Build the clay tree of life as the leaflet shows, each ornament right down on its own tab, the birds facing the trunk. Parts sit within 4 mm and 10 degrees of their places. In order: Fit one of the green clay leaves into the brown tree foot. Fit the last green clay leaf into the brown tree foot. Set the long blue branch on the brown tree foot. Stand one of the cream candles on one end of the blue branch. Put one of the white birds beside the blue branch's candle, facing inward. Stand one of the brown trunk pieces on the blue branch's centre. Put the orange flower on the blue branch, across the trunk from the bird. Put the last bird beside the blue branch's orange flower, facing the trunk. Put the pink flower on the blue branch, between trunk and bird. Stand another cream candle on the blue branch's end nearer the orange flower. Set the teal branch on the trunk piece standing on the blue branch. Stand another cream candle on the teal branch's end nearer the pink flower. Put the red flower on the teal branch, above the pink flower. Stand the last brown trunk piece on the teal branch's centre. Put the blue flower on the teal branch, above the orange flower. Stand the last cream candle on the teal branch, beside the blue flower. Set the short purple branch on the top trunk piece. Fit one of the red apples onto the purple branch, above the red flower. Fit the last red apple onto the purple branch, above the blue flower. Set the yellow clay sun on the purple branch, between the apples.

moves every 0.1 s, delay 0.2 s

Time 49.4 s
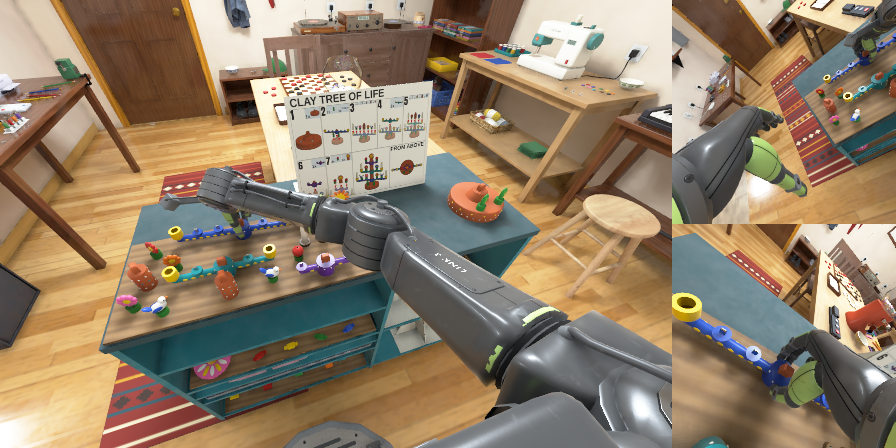C544 R437625372500600500477500597038t515518624i524571626m506571626r490540566l478539559e515575321 L379569286500600500531500405096t515512623i521394624m504394625r487393622l472396602e372553195

Rt502526494i499491497m500492496
Rt502527493i498489497m500489496r500500497l501501497
Ri498487497m500488496r500500497
Rr500500497l501500498
Rr500500497l500500498
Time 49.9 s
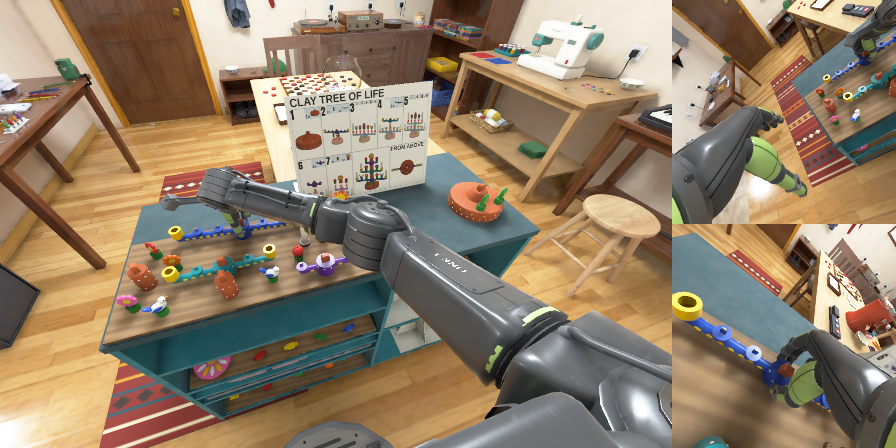C544 R437625372500600500477501597034t515521624i524570625m506570625r490540563l479540557e515575321 L379569286500600500531500405096t515512623i521394624m504394625r487393622l472396602e372553195

Rr500500497l500500498
hold
R504489500r500501497l500501498
R508473500e511485508
R522465503501499500500
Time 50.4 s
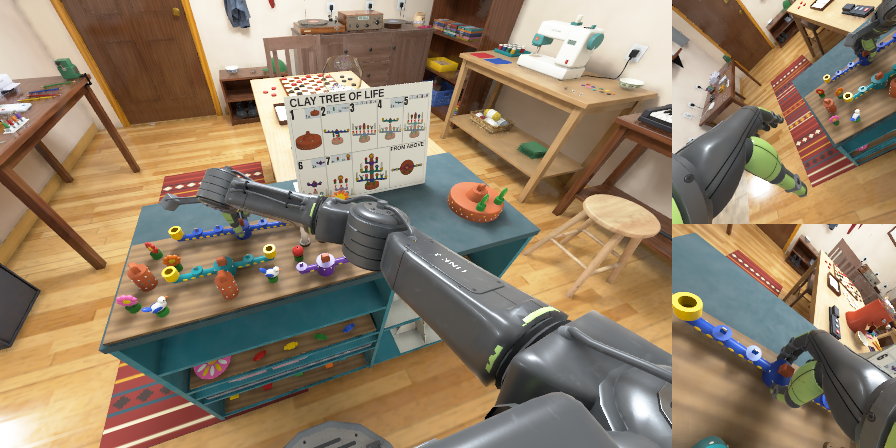C544 R437624372500600499477501597034t515521624i524570625m507570625r490540559l479540553e516575321 L379569286500600500531500405096t515512623i521394624m504394625r487393622l472396602e372553195

R542469507500498500500m499488496r500501499l500501499
R557480510
R562487511499498500500
R563492511i499487497r499501499l500500499
R563493511500498500500e558501503
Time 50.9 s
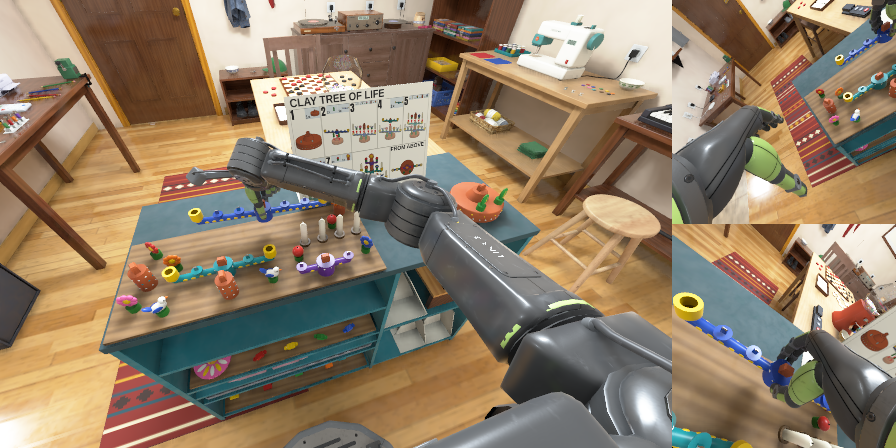C544 R456612376500600500475500597034t515521624i523570625m506570625r490541557l478542552e533571329 L379569286500600500531500405096t515512623i521394624m504394625r487393622l472396602e372553195

R562494511500498500500e557498499
R563494512499498500500e554498495
R562494511499498500500e552497491
R563494512500498500500e550496488
R563494512500498500500e547496485
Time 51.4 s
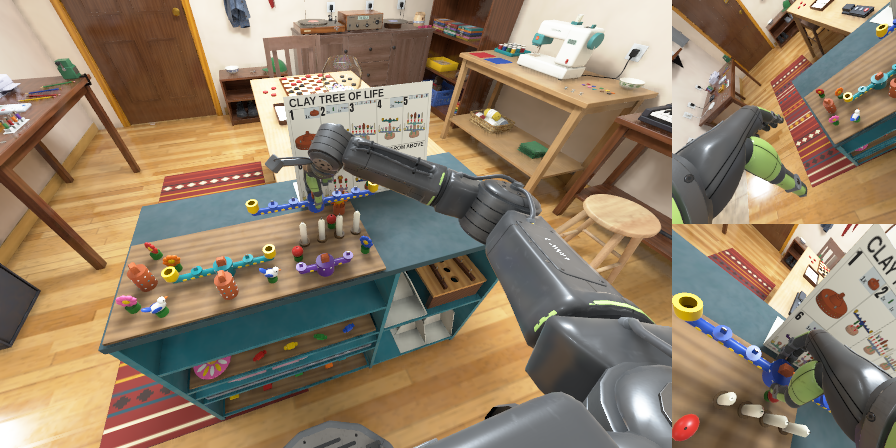C544 R489609383500600500471500596034t515521624i524570625m506570625r490542556l478541551e564572330 L378569285500600500531500405096t515512623i521394624m504394625r487393622l472396602e372553195

R562494511499498500500e544494483
R562493511499498500500
R562493511500498500500
R563494511500498500500
R562494511500498500500
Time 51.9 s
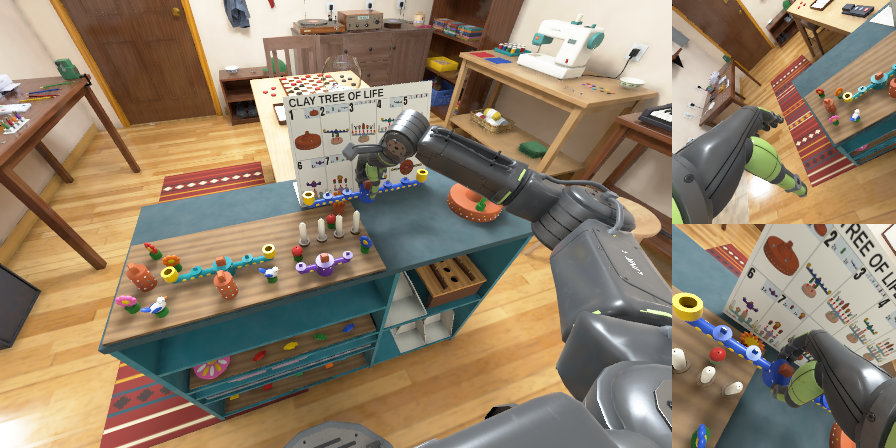C544 R522606390500600500468500595034t515521624i524570625m506570625r490542556l478541551e589569322 L378569285500600500531500405096t515512623i521394624m504394625r487393622l472396602e371553195

R562494511500498500500
R561493511500498500500
R562493511e517492486
R562494511500498500500e514491488
R561494511
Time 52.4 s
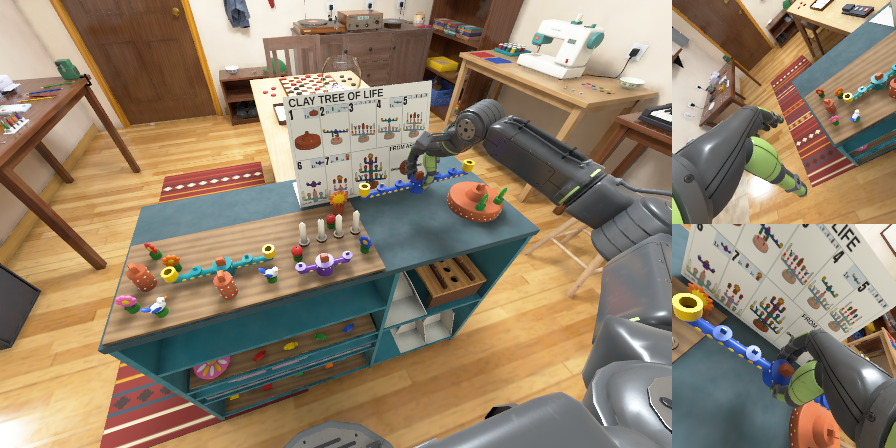C544 R559604397500600499464501593034t515521624i524570625m506570625r490542556l478541551e605565310 L378569286500600500531500405096t515512623i521394624m504394625r487393622l472396602e371553195

R561493510500498500500
R557494509500498500500
R551495509501498500500
R543496508
R535498506500499499500
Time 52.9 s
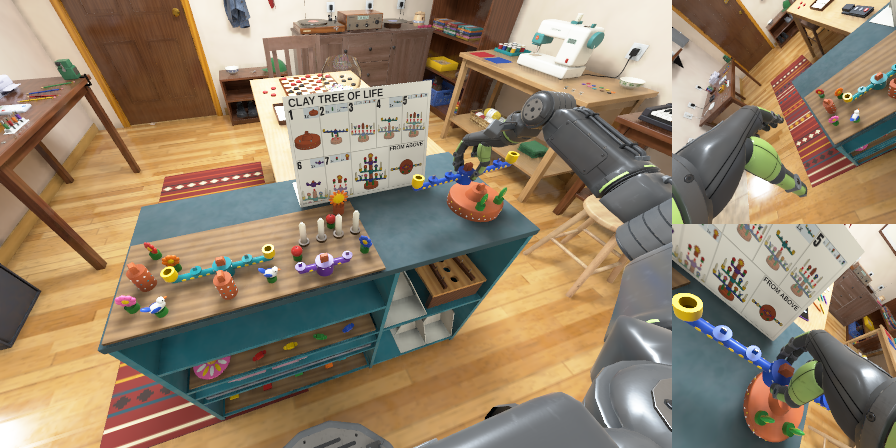C544 R591602404499600499461500592034t515521624i524570625m506570625r490542556l478541551e607563309 L378568286500600500531500405096t515512623i521394624m504394625r487393622l472396602e371553195

R525500504500499499500
R514502501
R507503500
R503503500
R500502499
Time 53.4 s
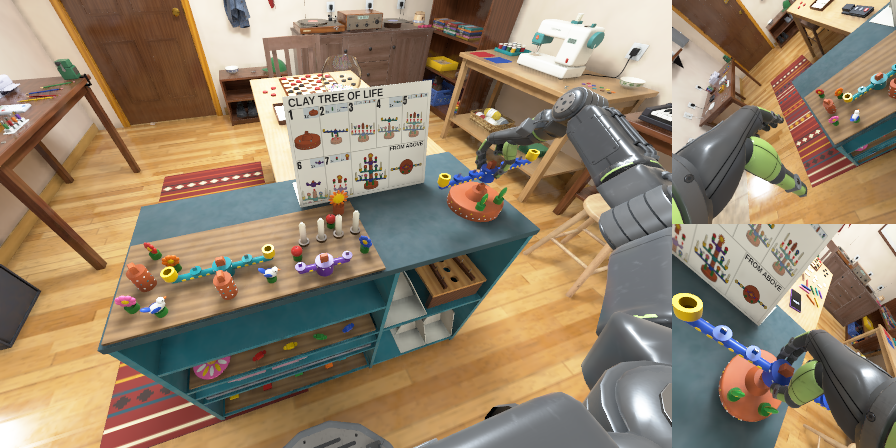C544 R603603406500600499460501591034t515521624i524570625m506570625r490542556l478541551e604562312 L378569286500600500531500405096t515512623i521394624m504394625r487393622l472396602e371553195

R499501499
R500500499
R500499499
R499499499
hold
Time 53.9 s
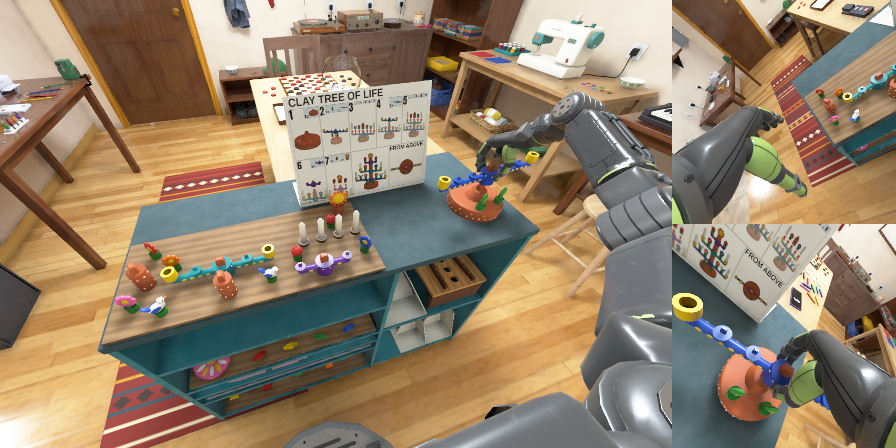C544 R603605406500600499460501592034t515521624i524570625m506570625r490542556l478541551e603563312 L378569286500600500531500405096t515512623i521394624m504394625r487393622l472396602e371553195

hold
R500498499
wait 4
R499497498
R498497498
hold
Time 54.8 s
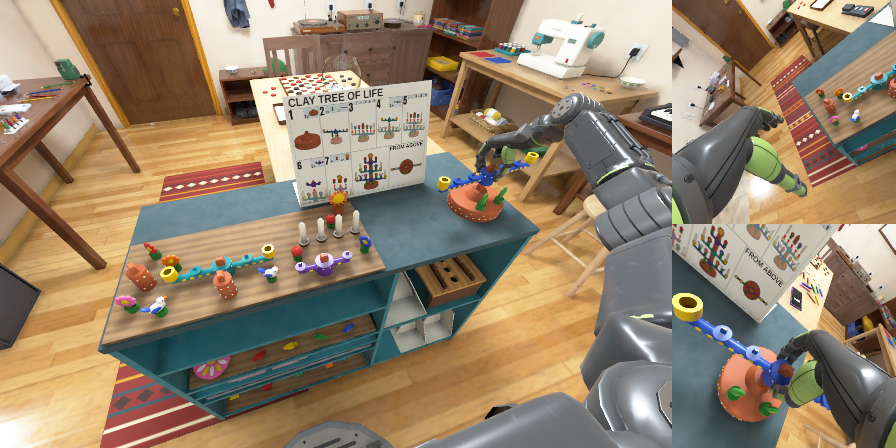C544 R603605406500600499460501592034t515521624i524570625m506570625r490542556l478541551e603563312 L378569286500600500531500405096t515512623i521394624m504394625r487393622l472396602e371553195

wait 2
R499498498500499500500
R498499498501498501500
R498501498
R499502498
R500501499
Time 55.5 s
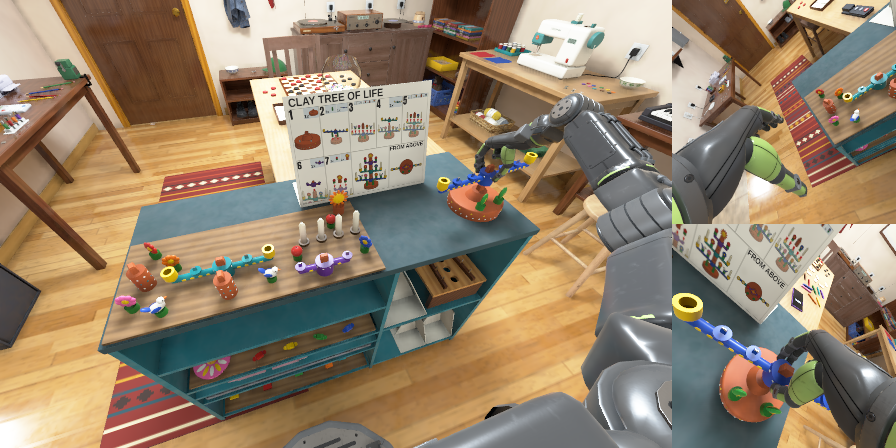C544 R602605406500600500458500591034t515521624i524570625m506570625r490542556l478541551e604563312 L378569286500600500531500405096t515512623i521394624m504394625r487393622l472396602e371553195

R500501499
R499502499
R499503499
R499503499
R500503499
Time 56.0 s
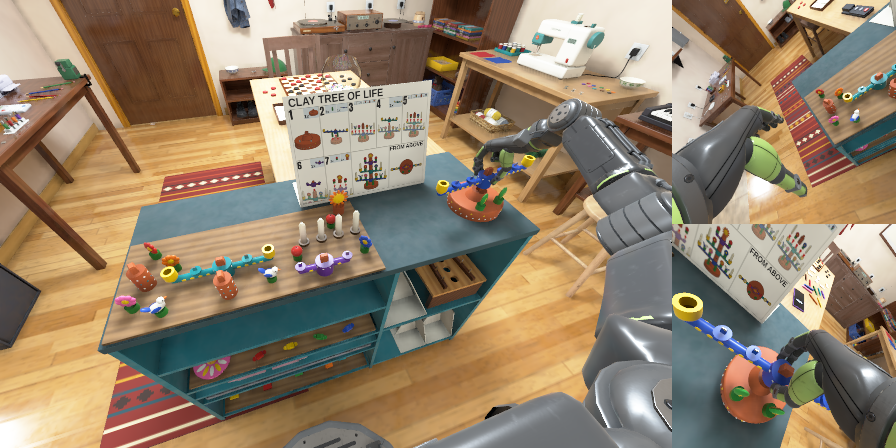C544 R602608406499600500458500591034t515521624i524570625m506570625r490542556l478541551e604564311 L378569286500600500531500405096t515512623i521394624m504394625r487393622l472396602e371553195

R500503499
R500503499
R500502499
R500502499
R500502499
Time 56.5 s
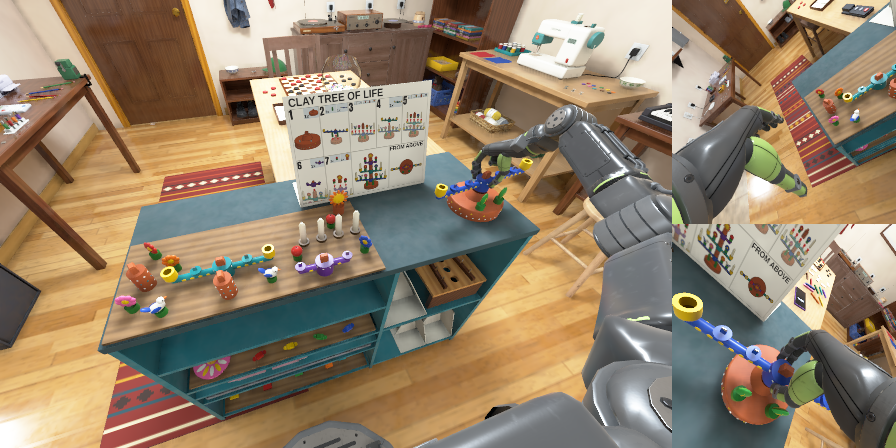C544 R602611406499600500458500591034t515521624i524570625m506570625r490542556l478541551e603565311 L378569286500600500531500405096t515512623i521394624m504394625r487393622l472396602e371553195

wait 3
R499499499
R499500499
R500501499
hold
hold
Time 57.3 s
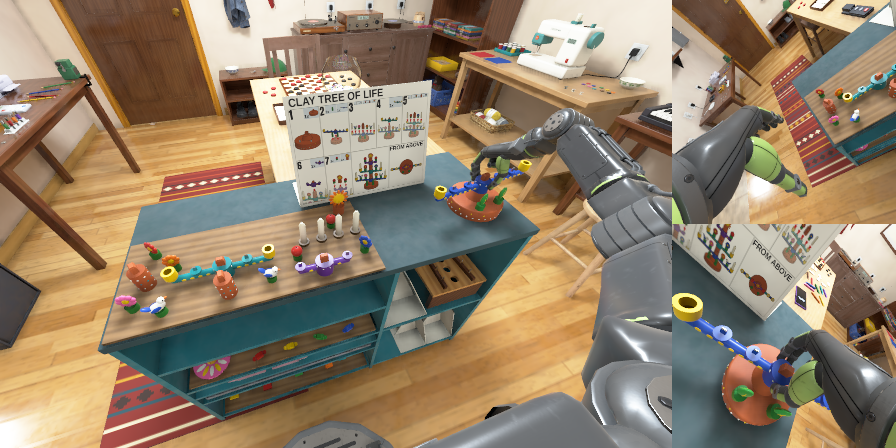C544 R602612406499600500458499591034t515521624i524570625m506570625r490542556l478541551e603566312 L378569286500600500531500405096t515512623i521394624m504394625r487393622l472396602e371553195

hold
R500498500
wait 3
R500499499t502523495m500489497r500501500
Rt501510499i499494499m500495499
Rt500499500i500501500m500501500r500499500
Rt500498500i500503500m500503500r500499500
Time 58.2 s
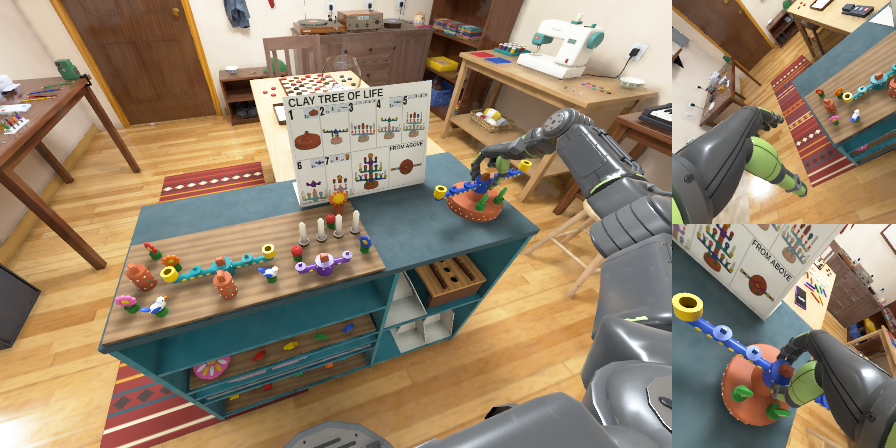C544 R602612406499600500458499591035t515520624i524570625m506570626r490543556l478541551e603566312 L378569286500600500531500405096t515512623i521394624m504394625r487393622l472396602e371553195

Rt500496500i500505500m500504500
Rt500493500i500508500m500508500r500499502l500499501
Rt500495500r500499506l501498505
Rt500498500i500504500r500499506l501499504
Rl501498504
Rr500500502l500499504
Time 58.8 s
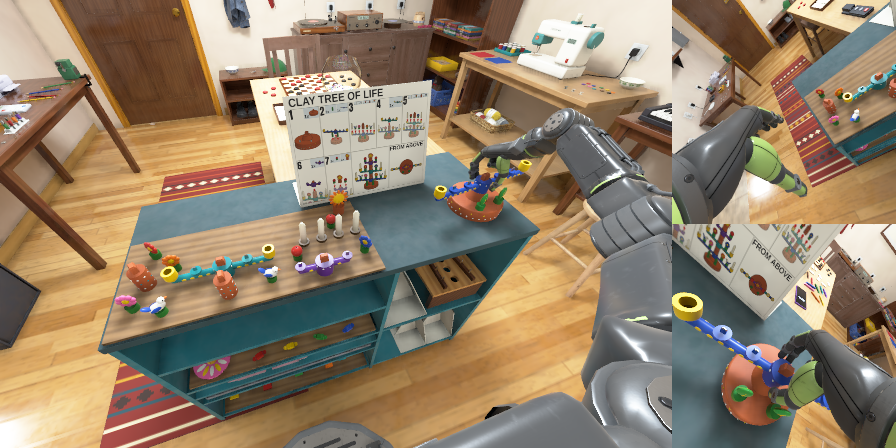C544 R602612406499600500458500591050t515514624i524578625m506578626r490541558l478540552e603566312 L378569286500600500531500405096t515512623i521394624m504394625r487393622l472396602e371553195

R500499499r500500502
Rr500500502l500501503
Rr500500502
Rt500503500i500497500m500497500r500500502l501500501
R497487498t500510500i500495500m500490500
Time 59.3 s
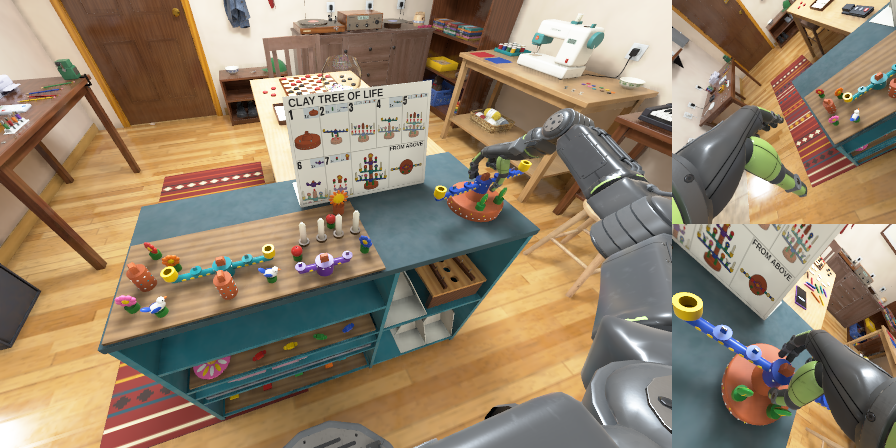C544 R602612406499600500458500591051t515514624i524579625m506580626r490540564l478539559e603566312 L378569286500600500531500405096t515512623i521394624m504394625r487393622l472396602e371553195

R492471496500499500500t500506500i500495500m500495500
R476468490500495500500t500504500i500495500m500494500
R456476484500491500500t500504500i500495500m500497500
R444487481500489500500t500503499i500498499m500497499
R439493480500488500500t500501500i500498500m500498500
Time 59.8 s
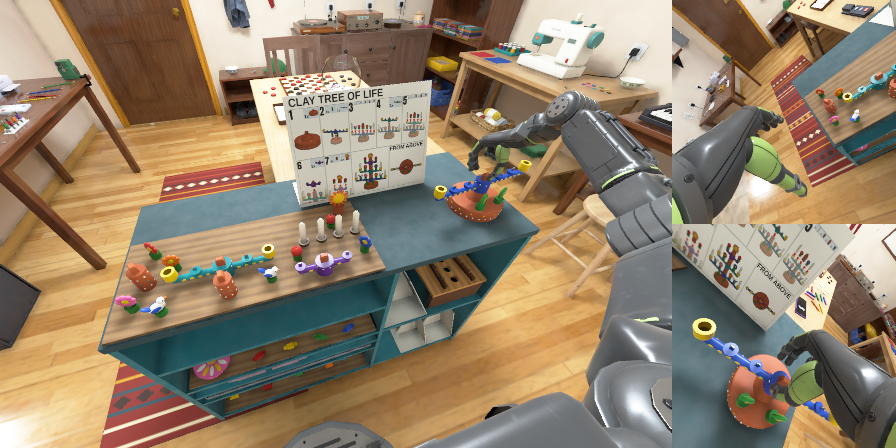C544 R595602403499600500453499589037t515521624i524573625m506572626r490540566l479539560e606564310 L378569286500600500531500405096t515512623i521394624m504394625r487393622l472396602e371553195

R438498479500488500500t501504499i499497499m500497499e502502498
R438500479500487500500t501512497i499493499m500494498r500500498l500500498e499501501
R439500480499488500500t500501500i500499500m500499500r500500501l500501500
R439500480499488500500m501503501r500500501l500500501
R438501480500488500500l500500501
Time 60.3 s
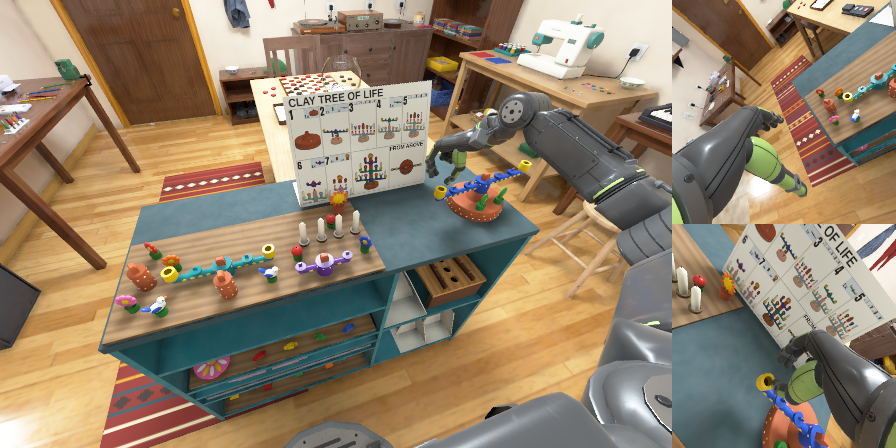C544 R562600392500600501435500576021t516530623i523567624m506566624r490540565l479539559e608564307 L378569286500600500531500405096t515512623i521394624m504394625r487393622l472396602e371553195

R439501480500488501500t500497501
R440501480500488501500
R442501480500488500500e479505516
R449503482500490500500e479504515
R457506485500492500500e480505513
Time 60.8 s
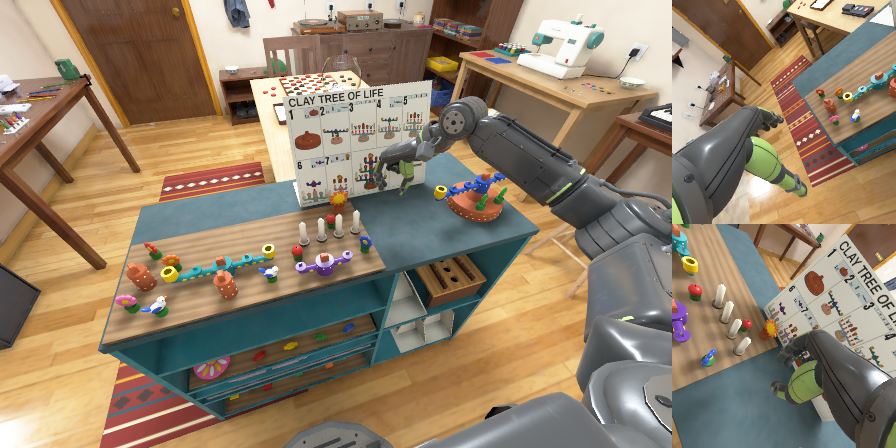C544 R526601380500600500418500558030t515524624i524569625m507570625r490540566l478539560e598569316 L378569286500600500531500405096t515512623i521394624m504394625r487393622l472396602e371553195

R470510490500494500500e486506508
R483514494
R493511497500499501500
hold
hold
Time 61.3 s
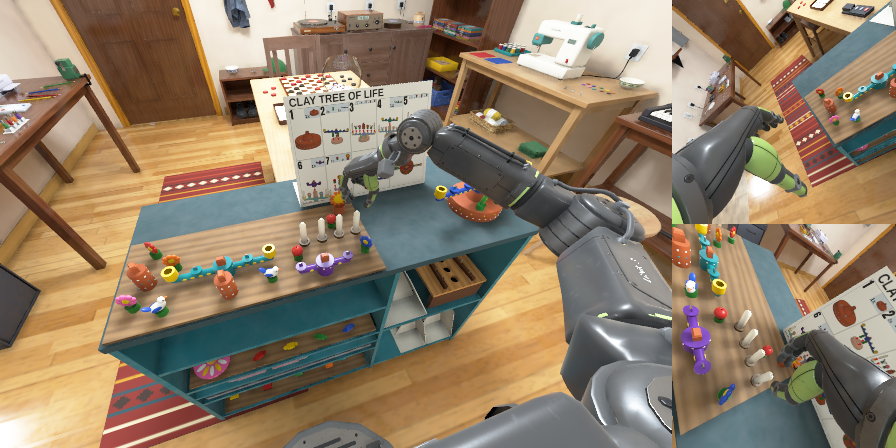C544 R512606375500600500413500550030t515524624i524569625m507570625r490540566l478539560e592571319 L378569286500600500531500405096t515512623i521394624m504394625r487393622l472396602e371553195

hold
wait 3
R502500500
hold
hold
R502511498t500502500i500499500m500498500
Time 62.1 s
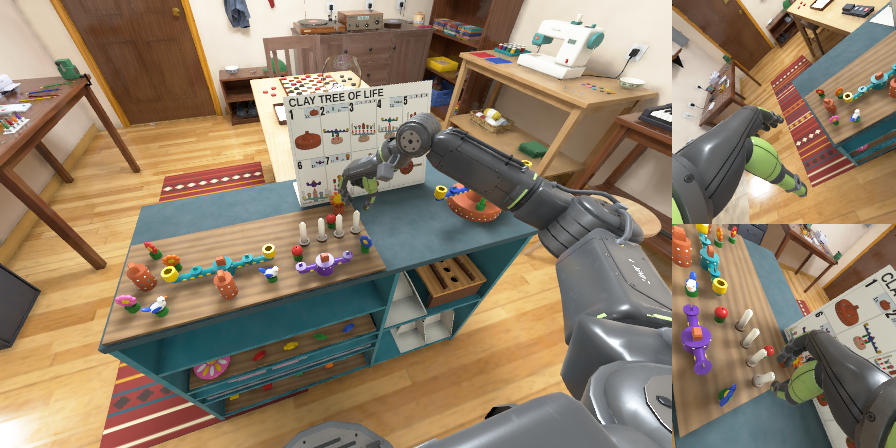C544 R512607375500600500413500550030t515524624i524569625m507570625r490540566l478539560e592572319 L378569286500600500531500405096t515512623i521394624m504394625r487393622l472396602e371553195

R503523498t500504499
R502528498t501510498i499496500m499496499r500500498l500500498
R501526499t500503499i500499500m500499499r500500499l501500500
R501521500500499500500t500506499i500497500m500497499r500500498l501500499
R501515500t499495501i500501500m500501501r500500501l500500501
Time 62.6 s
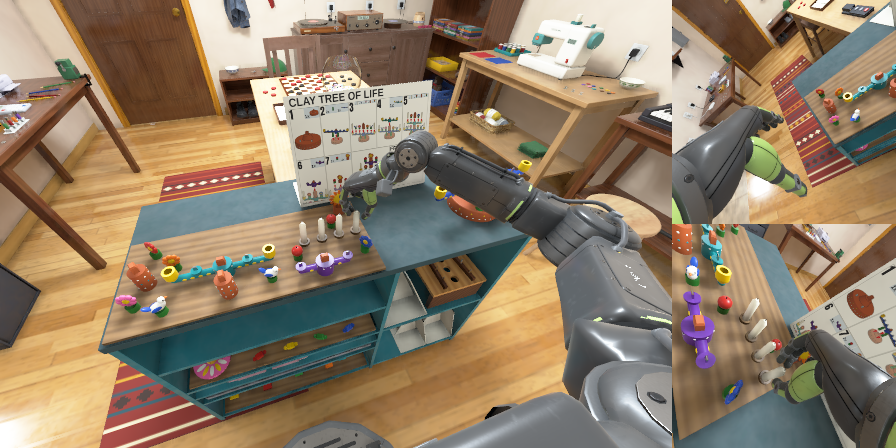C544 R512617375500600500413500550021t515530623i523567625m506567625r490540565l478539559e592575318 L378569286500600500531500405096t515512623i521394624m504394625r487393622l472396602e371553195

R500508499
Rt500495501
hold
hold
hold
Rt500505500i500496500m500495500
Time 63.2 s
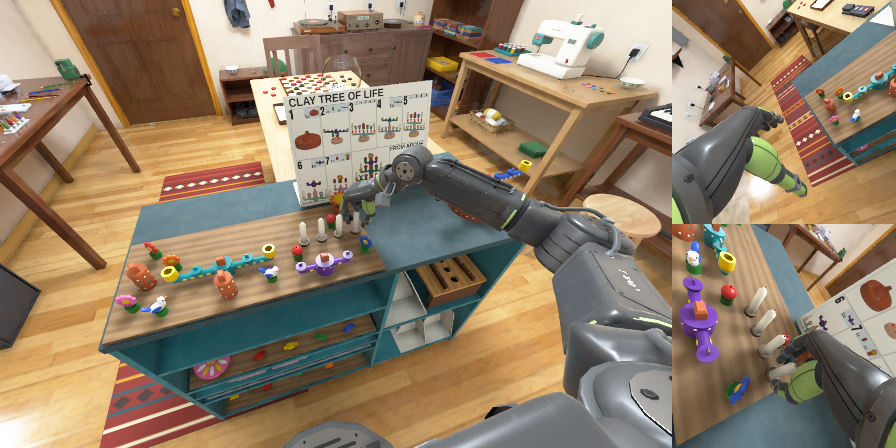C544 R512623375500600500413500549026t515527624i523567625m506567625r490540566l478539560e592578317 L378569286500600500531500405096t515512623i521394624m504394625r487393622l472396602e371553195

R500498499
Ri500496500m500494500
Rt500503500i500496500m500494500
Rt500503500i500496500m500495500
Rt500503500i500496500m500494499
Rt500499500i500496500m500499499
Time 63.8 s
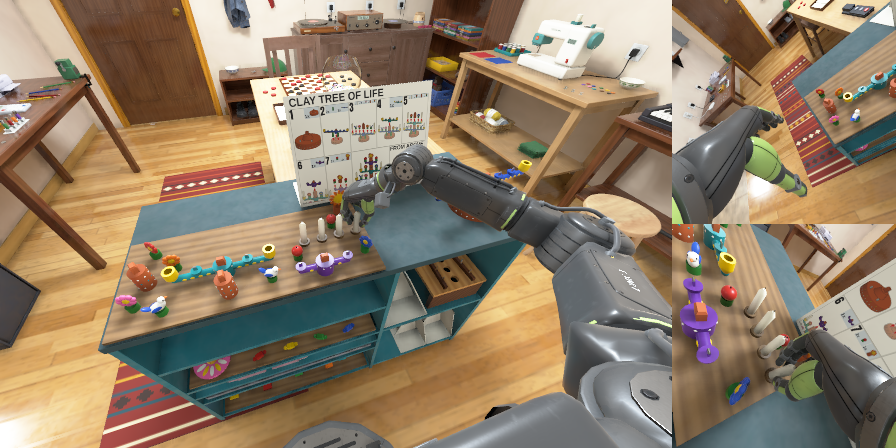C544 R512622375500600500413500549013t515532624i523561625m506559626r490540566l478539560e592578317 L378569286500600500531500405096t515512623i521394624m504394625r487393622l472396602e371553195

Ri500496500
Ri500496500
Ri500495500
Rt500504500i500499500m500499500
Rt501509498i499498499m500497499r500500498l501500498
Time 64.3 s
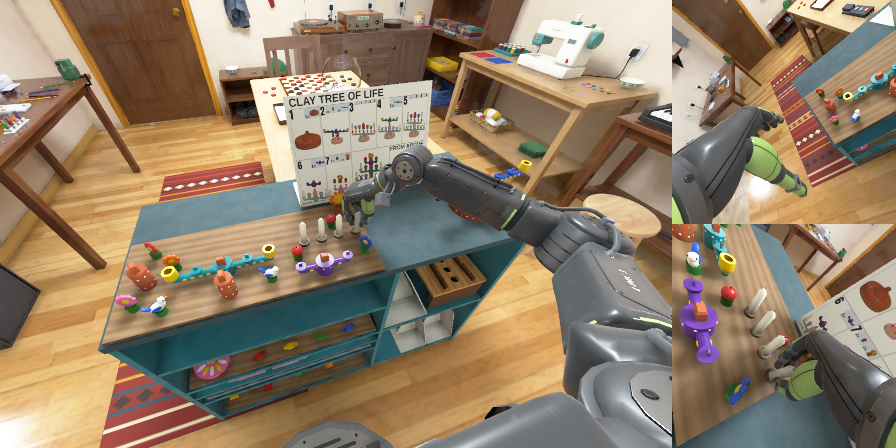C544 R512622375500600500413500549012t515531624i524556626m506558625r490540566l478539560e592578317 L378569286500600500531500405096t515512623i521394624m504394625r487393622l472396602e371553195

Rr500500497
Ri499497498l501500497
Rt501509497i499495498m500495498r500500497
Ri499494498r500500497l501500497
Rt501510497m499494498
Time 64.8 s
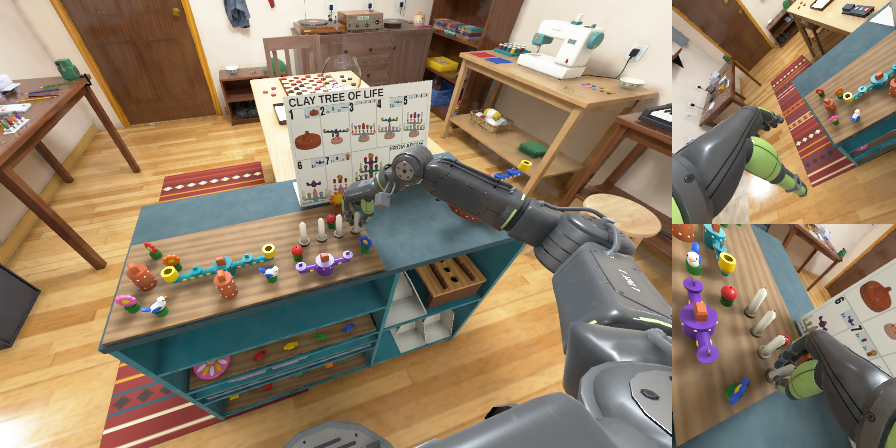C544 R512622375500600500413500549009t515533624i523557625m506558625r490540563l479539557e592578317 L378569286500600500531500405096t515512623i521394624m504394625r487393622l472396602e371553195

Ri499494498r500500497l500501498
Rl500500498
hold
Rt500510497r500501498l500501498
R502497500
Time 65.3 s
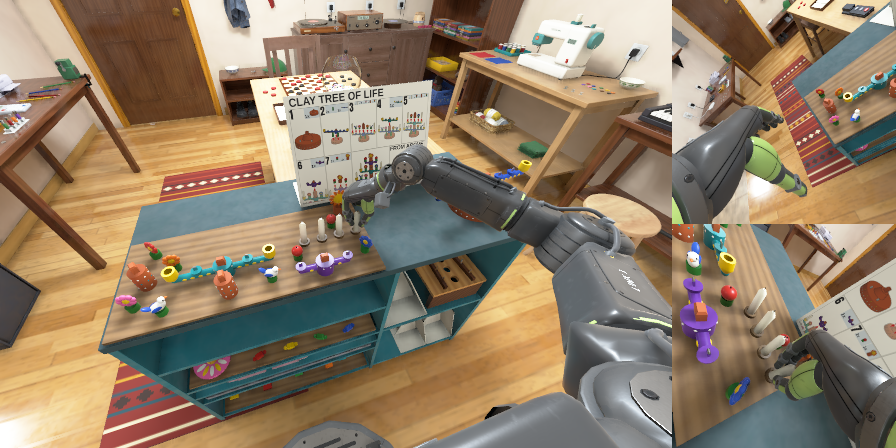C544 R512622375500600500413500549008t516533624i523556625m506557625r490540559l479540554e592578317 L378569286500600500531500405096t515512623i521394624m504394625r487393622l472396602e371553195

R509485502
R520471504500499500500r500501499l500501499
R536466508500497500500
R548468510500496500500
R553470512500495500500i499494498r499501499
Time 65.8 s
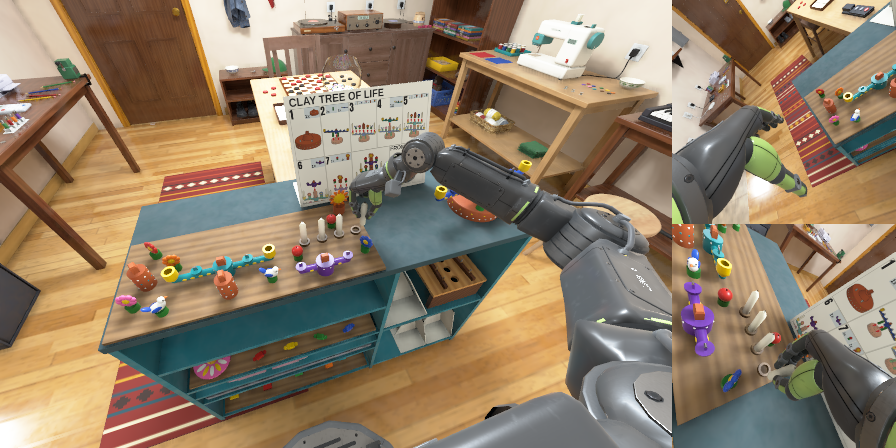C544 R521613377500600500412500547008t515533624i523556625m505557625r490541557l478541552e596574316 L378569286500600500531500405096t515512623i521394624m504394625r487393622l472396602e371553195

R554470513500495500500
R555471513500495500500i499495498r499501499e511483495
R554473512500496500500r500501499
R549476511500496500500
R543480510499496500500m500495497
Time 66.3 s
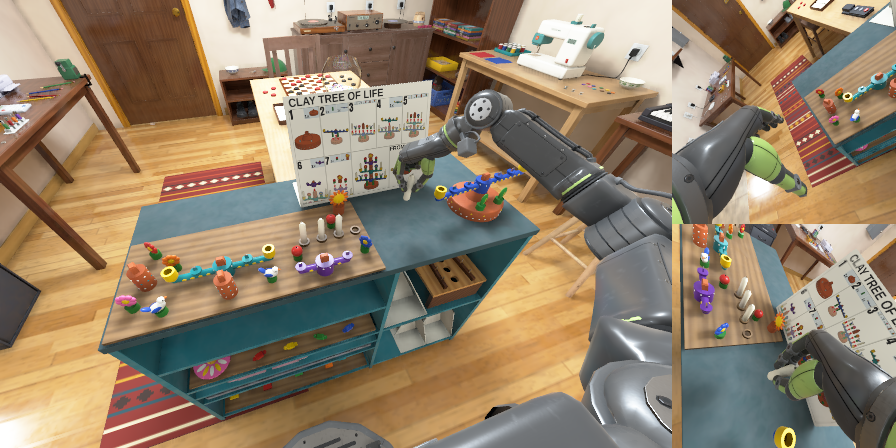C544 R547599384500600500408500540008t515533624i523556625m505557625r490542556l478541551e602567312 L378569286500600500531500405096t515512623i521394624m504394625r487393622l472396602e371553195

R536485508500497500500t500512497i499494498m500494497
R528491506500498500500t500510497i499495498m500495497
R518499504
R508504502
R503506500500500499500
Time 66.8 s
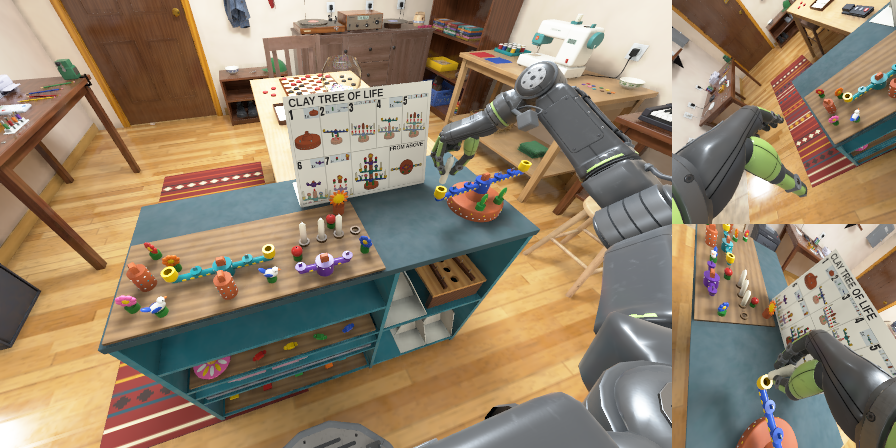C544 R567591389499600500406499535008t515534624i524555625m506557625r490543556l478541551e602562313 L378569286500600500531500405096t515512623i521394624m504394625r487393622l472396602e371553195

R501505499
R500503499
R500502499
R500501499
R500501499
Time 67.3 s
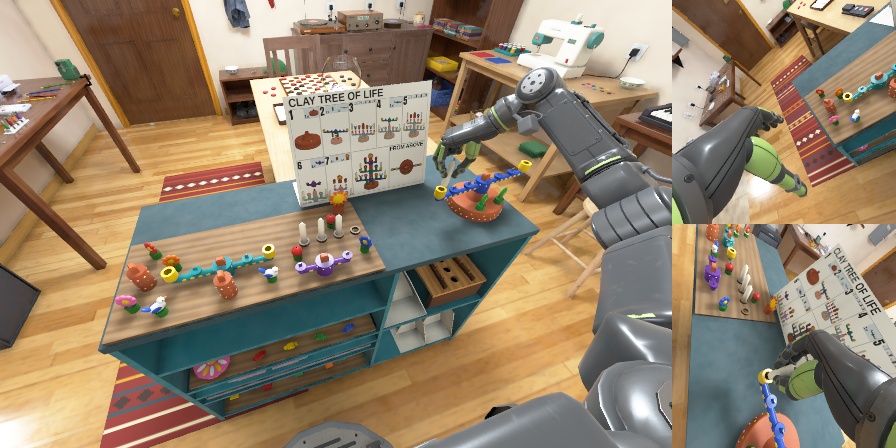C544 R568594390500600500406500535008t515534624i524556625m506557625r490543556l478541551e602563313 L378569286500600500531500405096t515512623i521394624m504394625r487393622l472396602e371553195

hold
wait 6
R499499499
hold
hold
Rt499509497
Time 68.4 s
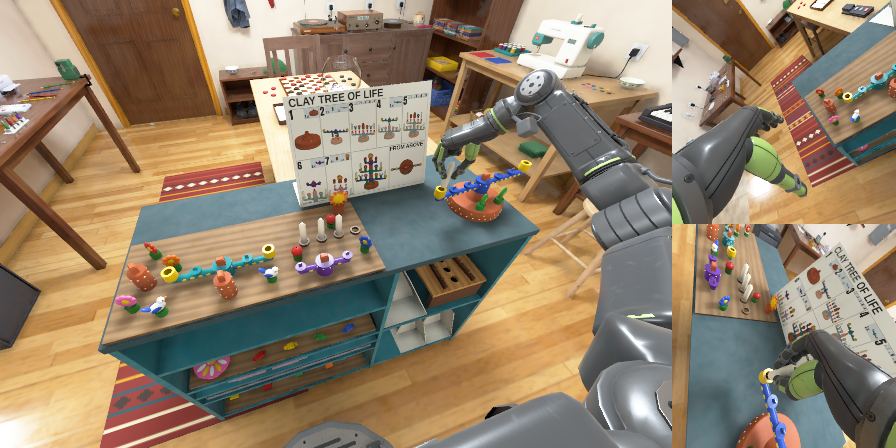C544 R568595389500600500406500535008t515534624i524556625m506557625r490543556l478541551e602563313 L378569286500600500531500405096t515512623i521394624m504394625r487393622l472396602e371553195

hold
hold
R499501500500500498500
R497502500500500497500
R497503500
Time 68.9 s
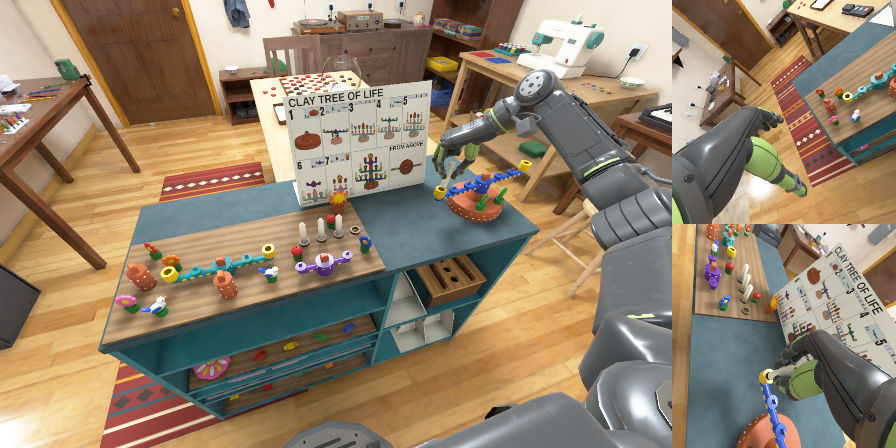C544 R568595389500600500406500535008t515533624i524555625m506557625r490543556l478541551e602563313 L378569286500600500531500405096t515512623i521394624m504394625r487393622l472396602e371553195

R500503500
R501504499
R501504499
R500504499
R500504499
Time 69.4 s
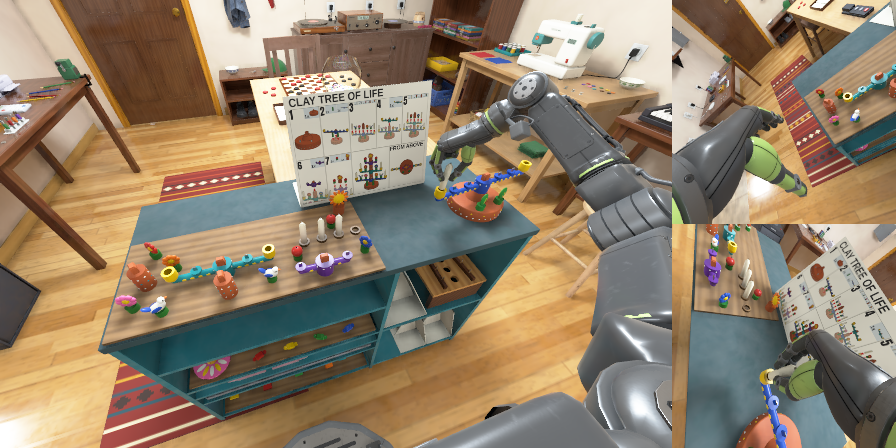C544 R567597390503600500406503535008t515533624i524555625m506557625r490543556l478541551e602564313 L378569286500600500531500405096t515512623i521394624m504394625r487393622l472396602e371553195

R500504499
R501504499
R500504499
R500504500
hold
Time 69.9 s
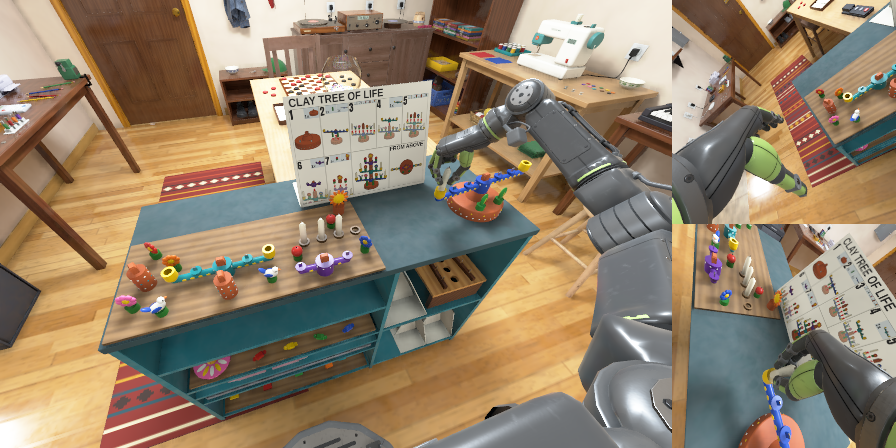C544 R567600390503600500406503535008t515533624i524555625m506557625r490543556l478541551e602565313 L378569286500600500531500405096t515512623i521394624m504394625r487393622l472396602e371553195

hold
hold
Rt500505499i499497499m500497499
Rt500500501i500499500m500499500
Rt500498500i500502500m500502500
Rt500496500i500504500m500504500
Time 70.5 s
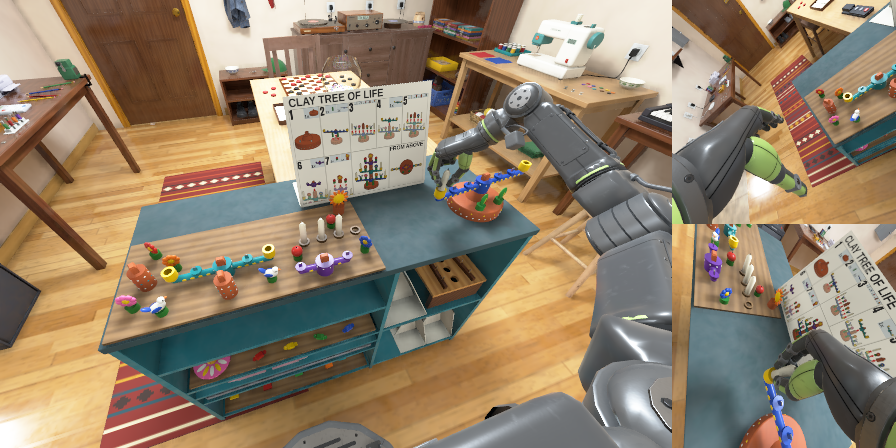C544 R567601390503600500406503535009t515533624i523555625m506557625r490543556l478541551e602566313 L378569286500600500531500405096t515512623i521394624m504394625r487393622l472396602e371553195

Rt500494499i501510500m500508500r500499502l500499502
Ri500510500m500508500r500497503l500499504
Rt500498500i500506500m501505500r500498506l500499503
Rr500499504l501499505
Rl501499504
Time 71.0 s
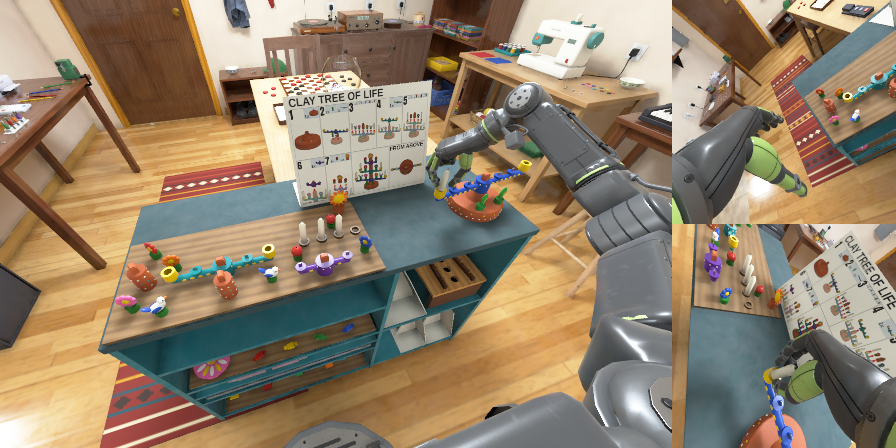C544 R567601390503600500406503535023t514527624i524564625m506565625r490541558l478541553e602566313 L378569286500600500531500405096t515512623i521394624m504394625r487393622l472396602e371553195

Rr500500502l501499504
Rr500500502l500500502
Rr500500502
Rr500500502
R500489499t501492500i500508500m500508500r500500502
R500471498r500500502
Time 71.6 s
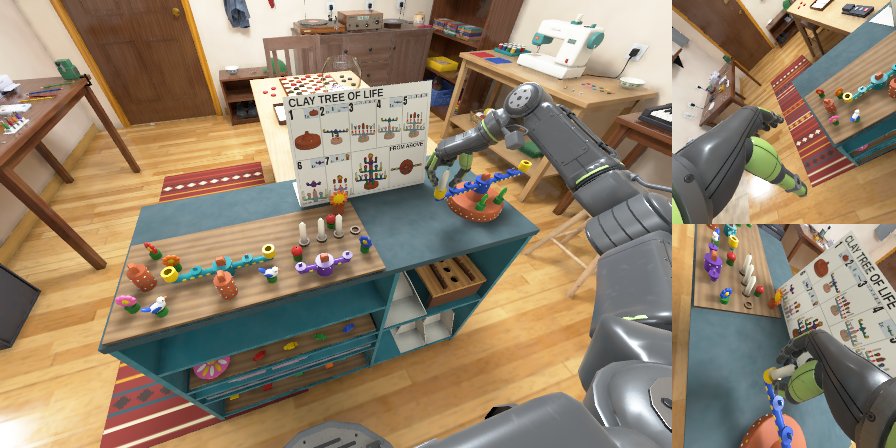C544 R567601390503600500406503535025t514527624i524566625m507566625r490540564l478539559e602566313 L378569286500600500531500405096t515512623i521394624m504394625r487393622l472396602e371553195

R498454497e498480505
R493444495t500498500
R481450490500501500500
R461468482500503500500
R448487476500504500500
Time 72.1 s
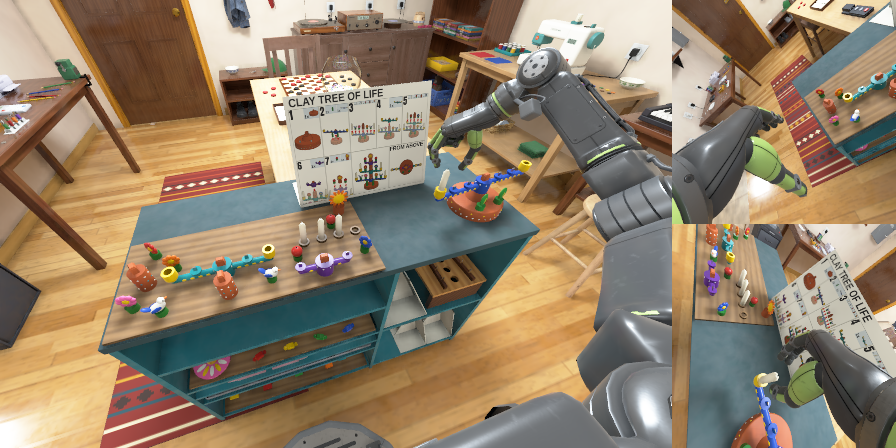C544 R566584389503600500406502535040t515519624i524574625m507574625r490540566l478539559e601559315 L378569286500600500531500405096t515512623i521394624m504394625r487393622l472396602e371553195

R444502473500504500500
R444510473500505500500
R444513474500505501500e496506503
R443514474500504501500e492505506
R444514474500504501500
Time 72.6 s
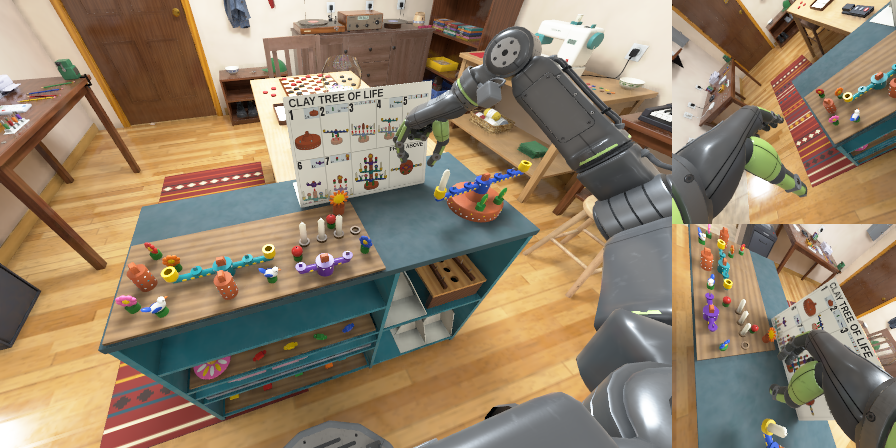C544 R537579375503600500410503543040t515519624i524574625m507574625r490540566l478539559e601560315 L378569286500600500531500405096t515512623i521394624m504394625r487393622l472396602e371553195

R444514474500505501500
R444514474500505501500
R444514474500505501500
R445514474500505501500
R445513474500504501500
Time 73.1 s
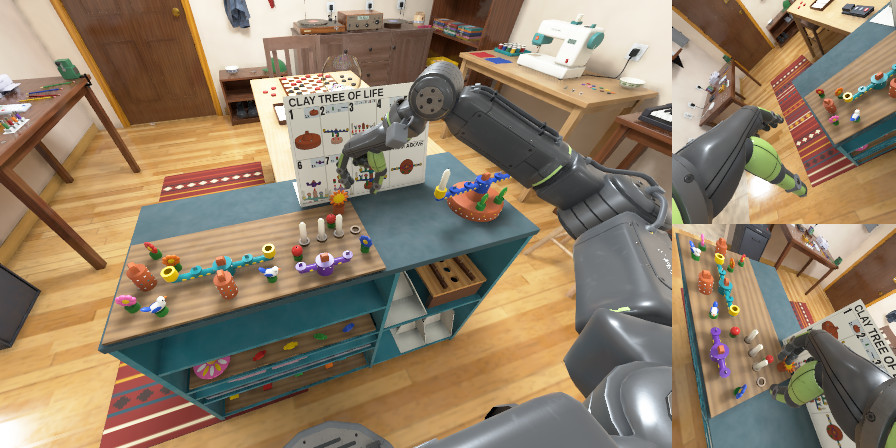C544 R506587361502600500413502550040t515519624i524574625m507574625r490540566l478539559e589564322 L378568286500600500531500405096t515512623i521394624m504394625r487393622l472396602e371553196

R445514473500504500500
R445514474500505500500e455505514
R445513474501505501500e451505511
R445513474501505501500e448506508
R445514473500504501500e444507504
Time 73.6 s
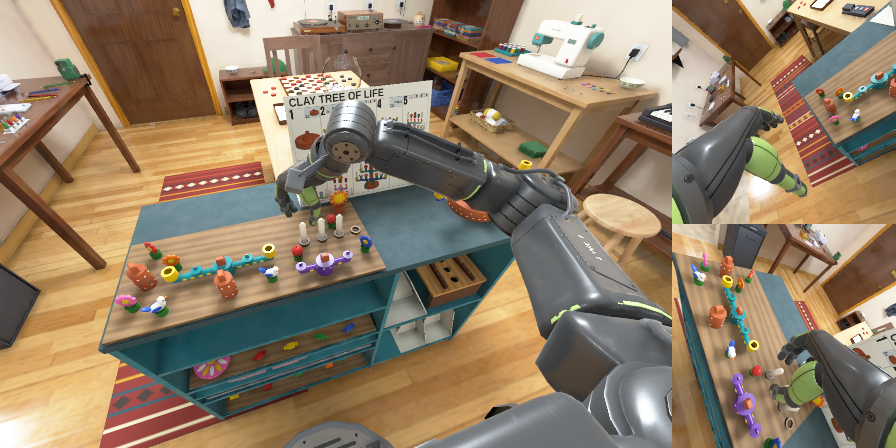C544 R478594348502600499418502557040t515519624i524574625m507574625r490540566l478539559e571567329 L378569286500600500531500405096t515512623i521394624m504394625r487393622l472396602e371553195

R446513474500504501500e444505500
R445513474501505501500e442503496
R445513474501505501500
R446513474501504501500
R446514474501504501500e443495483
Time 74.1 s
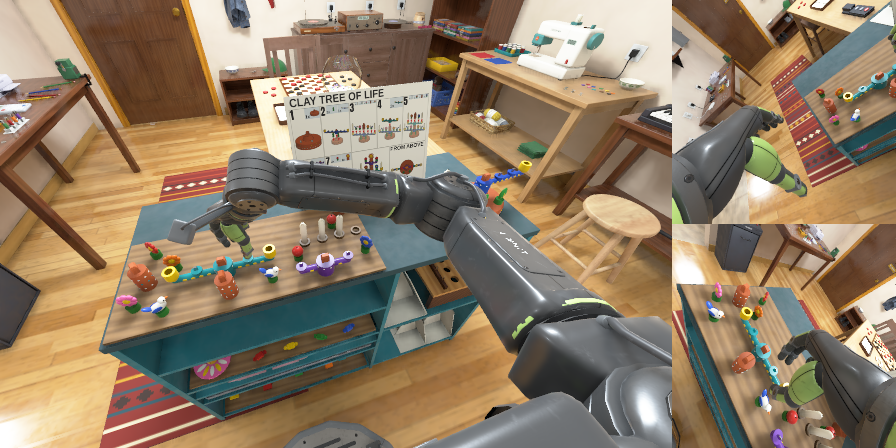C544 R448602334501600499423501564040t515519624i524574625m507574625r490540566l478539559e541570330 L379569286500600500531500405096t515512623i521394624m504394625r487393622l472396602e372553195

R448514475501504501500e447478483
R453512478501504501500e453472482
R460512481500504501500e459483479
R471512486500503501500
R482513491
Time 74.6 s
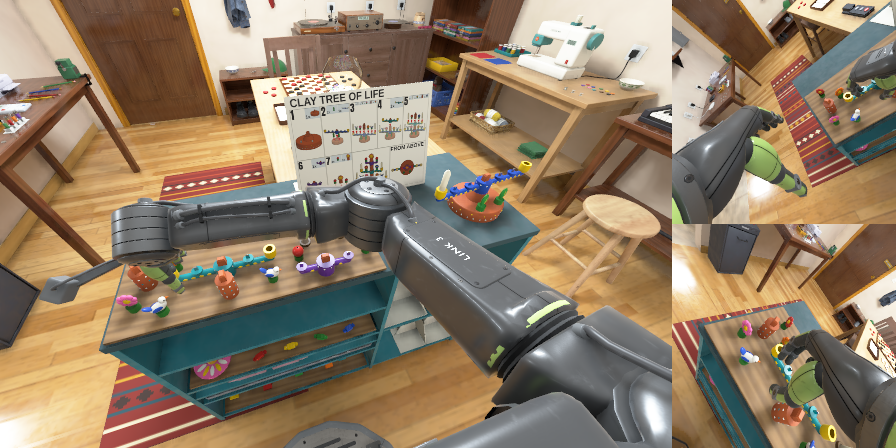C544 R419610320501600500428501569040t515519624i524574625m507574625r490540566l478539559e512564322 L379569286500600500531500405096t515512623i521394624m504394625r487393622l472396602e372553196

R491511496500501501500
R497504499
hold
R502499499
hold
